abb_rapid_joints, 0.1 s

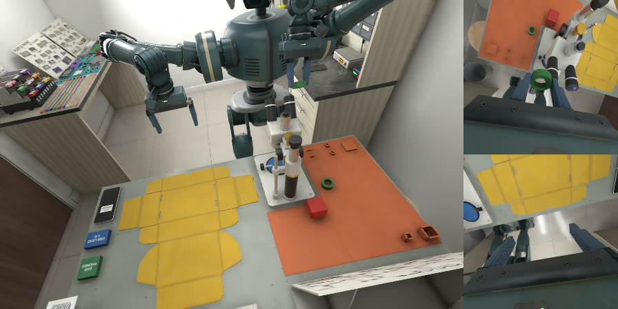R joints 1 109 16 123 -65 93 -144, 320 -358 246, 0 0 -100, 0 -100 0, 110. L joints 133 29 -90 130 -70 81 108, 302 46 297, 37 -8 -93, 8 -99 11, 39. Torso joints 404. Base. Camera 897 -208 667, -69 0 -73, 15 98 -14
T_ROB_R: MoveAbsJ [0.7,108.9,15.5,123.3,-65.4,92.6,-143.7], vmax, fine, tool0;
T_ROB_R: g_MoveTo 110.0;
T_ROB_L: MoveAbsJ [133.1,28.6,-90.2,130.4,-69.8,81.3,107.5], vmax, fine, tool0;
T_ROB_L: g_MoveTo 39.0;
Set_torso [403.8];
Set_base [0.0,0.0,0.0];

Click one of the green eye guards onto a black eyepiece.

T_ROB_L: MoveAbsJ [135.9,15.8,-89.2,128.7,-73.1,79.8,112.1], vmax, fine, tool0;
T_ROB_L: g_MoveTo 0.0;
